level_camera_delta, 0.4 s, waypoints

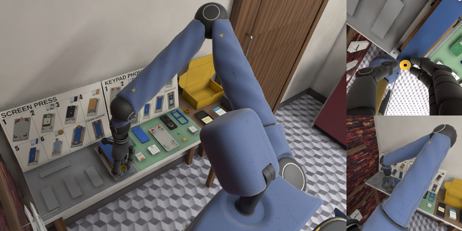R -127 992 706, 0 100 0, 32 0 95, 30, tips 0 -27 177, 15 25 178, -15 25 178. Base. Camera 1057, 6 69 73, 100 -9 0

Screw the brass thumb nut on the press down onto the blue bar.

R503500500500409500491t500505500i500496500m500496500 B500500500
